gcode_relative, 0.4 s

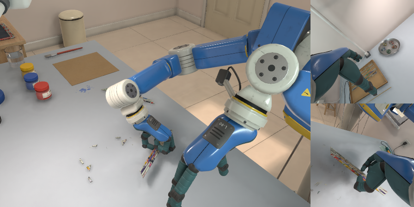R 462 -321 31, 0 0 -100, -48 88 0, 10, tips 17 25 106, 19 57 108, 7 44 65. L 611 -24 279, 0 0 -100, -100 0 0, 96, tips 15 12 123, 21 -106 124, 4 -106 125. Camera 878 190 692, -50 -64 -59, -79 61 1

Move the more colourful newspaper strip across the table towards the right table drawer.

T1 G91 G1 X11.4 Y-38.2 Z7.8 A0.1 B0.1 C-11.2 S6.7
